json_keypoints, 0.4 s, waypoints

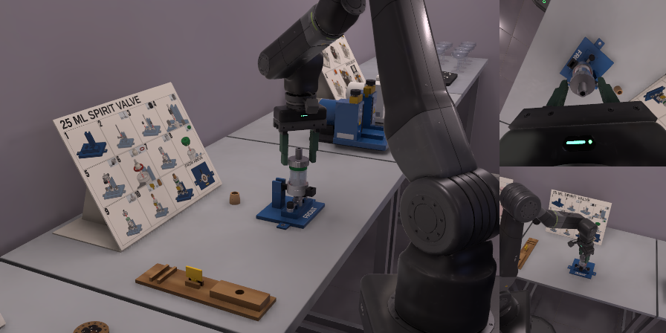R 267 -449 141, 0 0 -100, 95 30 0, 58. Base. Camera 350 811 578, 2 -94 -34, -100 -2 0
{"arm": {"points": [267.1, -449.0, 260.9, 230.4, -460.8, 140.8, 304.4, -437.3, 141.0]}, "base": [0.0, 0.0, 0.000]}

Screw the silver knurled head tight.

{"arm": {"points": [267.2, -449.0, 260.2, 252.3, -453.7, 140.2, 282.6, -444.2, 140.3]}, "base": [-0.1, 0.1, 0.000]}
